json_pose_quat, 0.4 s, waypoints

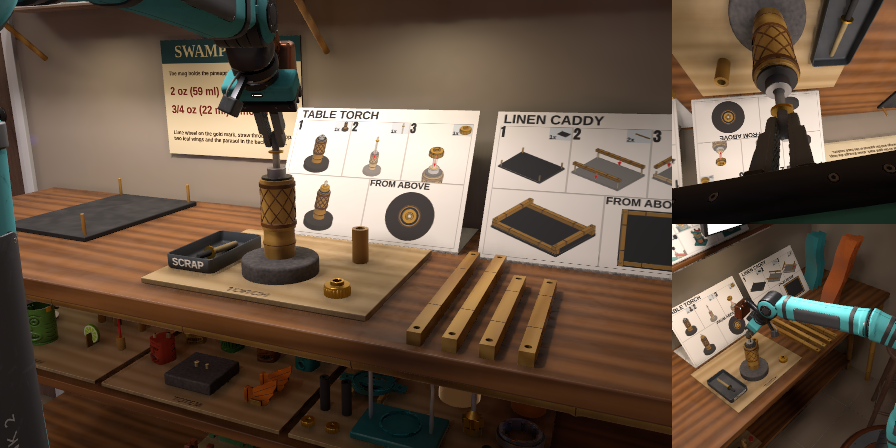R 734 -16 246, 57 -1 -82, 2 100 0, 11. Camera -226 -294 364, 95 18 -26, 18 -98 -2
{"arm": {"position": [0.734, -0.016, 0.246], "rotation": [0.298, 0.010, 0.954, -0.003], "gripper": 0.011}}

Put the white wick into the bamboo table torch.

{"arm": {"position": [0.733, -0.016, 0.220], "gripper": 0.000}}
